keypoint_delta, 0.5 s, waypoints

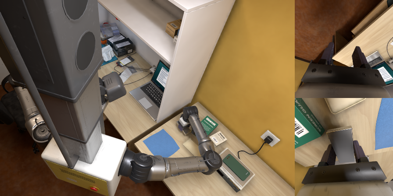R 374 1209 735, 1 100 1, -87 1 -50, 50. L -278 1091 765, 0 99 13, 29 -12 95, 53. Base. Camera 1316, 8 78 62, 99 -10 0

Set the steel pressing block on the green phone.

R575429427491499498510499503 L501500500 B500500500
